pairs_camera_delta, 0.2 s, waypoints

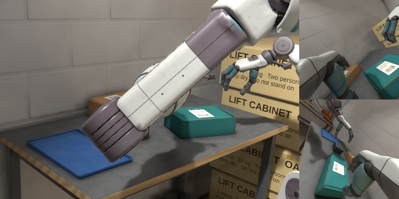R 357 -46 1626, -33 82 46, -94 -28 -18, 55, tips 21 20 153, 30 96 155, 6 96 155. L 79 -30 1470, -17 69 70, 18 72 -67, 99, tips 21 2 153, 30 -118 155, 5 -118 155. Base. Camera 571, 6 -96 -27

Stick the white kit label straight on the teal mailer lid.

R: position x=+16 y=-4 z=+4 rotation rx=+1.3 ry=+1.8 rz=+3.1 grip=+18 thumb thumb_x=+0 thumb_y=-11 thumb_z=+0 index index_x=+0 index_y=+10 index_z=+0 middle middle_x=+0 middle_y=+10 middle_z=+0 | L: position x=+0 y=+1 z=+0 rotation rx=-0.1 ry=-0.1 rz=+0.1 grip=+1 thumb thumb_x=+0 thumb_y=+0 thumb_z=+0 index index_x=+0 index_y=+0 index_z=+0 middle middle_x=+0 middle_y=+0 middle_z=+0 | base forward=+0 left=+0 turn_left=+0.0
